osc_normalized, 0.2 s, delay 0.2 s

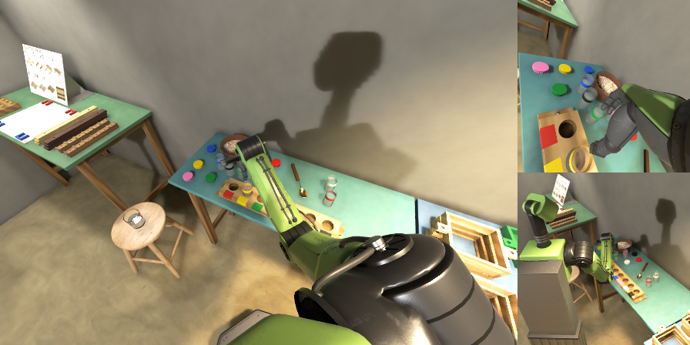R 601 -248 118, -1 -1 -100, 96 -27 0, 66, tips 15 6 124, 24 87 125, 6 87 125, -10 40 65. Base. Head -30 49. Camera 117 -39 702, 57 -33 -75, -50 -87 0

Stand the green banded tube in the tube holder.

[0.099, -0.021, -0.026, 0.008, -0.008, -0.005, -0.39, 0.000, 0.000, 0.000, 0.000, 0.000, 0.000, 0.000, 0.000, 0.000, 0.000, 0.000, 0.000, 0.000, 0.000, 0.000, 0.000, 0.000]
